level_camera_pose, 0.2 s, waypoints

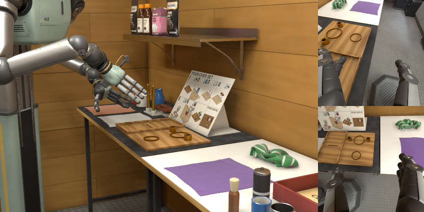R -111 278 1625, 61 71 36, 51 -1 -86, 126, tips 0 -75 145, 23 74 147, 0 74 147, -23 74 147. L -232 394 1922, 44 58 -68, -84 1 -54, 122, tips 0 71 145, 23 -98 133, 0 -69 147, -23 -98 133. Base. Camera 1333, 0 20 98, 100 1 0
R472570656561571536551499414126t500500500i500500500m500500500r500500500 L442598731544558432416501446122t500500500i500500500m500500500r500500500 B500500500

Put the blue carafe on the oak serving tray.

L446602743552559438421506439104t500489500i500496496m500510500r500496496
